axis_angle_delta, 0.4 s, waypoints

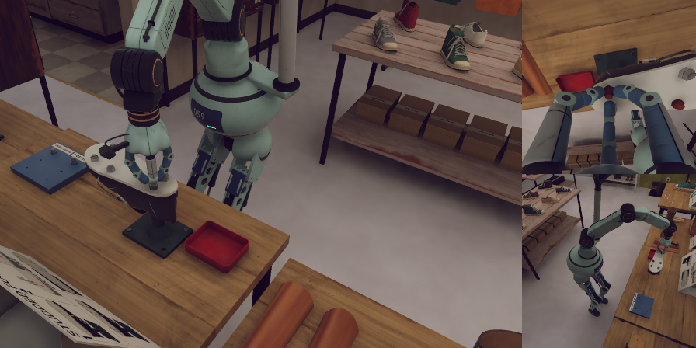R 523 302 982, -1 0 -100, -54 -84 0, 17, tips 0 -16 147, 15 8 147, -14 9 146. Base. Camera 946 901 1561, -64 -47 -61, -63 77 6

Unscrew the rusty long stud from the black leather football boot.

position: 0.0 0.0 -0.4; rotation: 0.00 -0.01 -1.00 11.6; gripper: 0.0; thumb: 0.0 0.5 0.0; index: -0.6 -0.2 -0.1; middle: 0.5 -0.3 0.0
base: 0.0 0.0 0.0
